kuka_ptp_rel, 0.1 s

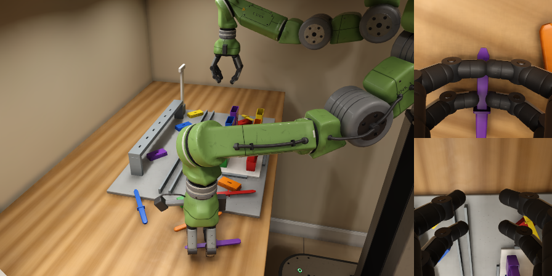R joints 14 -10 75 43 129 136 -65, 508 -303 140, 0 0 -100, -100 0 0, 32, tips 18 -24 147, 18 24 146, -18 24 147, -18 -24 147. L joints 28 -18 56 55 145 110 -135, 434 382 1, 4 2 -100, 32 -95 0, 0, tips 18 8 128, 18 -4 127, -18 -11 131, -18 11 131. Torso joints 817. Base. Camera 297 865 549, 21 -85 -49, -97 -24 0

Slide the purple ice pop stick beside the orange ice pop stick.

R: GRIP(32.6)
L: GRIP(0.5)
L: SET_thumb({thumb_x 0.0, thumb_y 5.7, thumb_z 1.9})
L: SET_index({index_x 0.0, index_y -7.7, index_z 3.0})
L: SET_middle({middle_x 0.0, middle_y -7.0, middle_z 3.0})
L: SET_ring({ring_x 0.0, ring_y 7.0, ring_z 3.0})
